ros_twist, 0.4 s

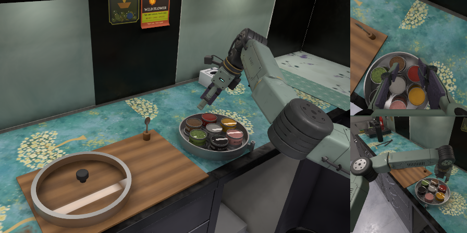R 871 28 955, 42 16 -89, 35 -93 0, 46. Camera 310 769 1440, 59 -63 -51, -70 -71 7

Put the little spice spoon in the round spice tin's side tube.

twist: {linear: {x: 0.074, y: 0.198, z: 0.034}, angular: {x: -0.02, y: 0.14, z: -0.57}}
gripper: {position: 0.040}
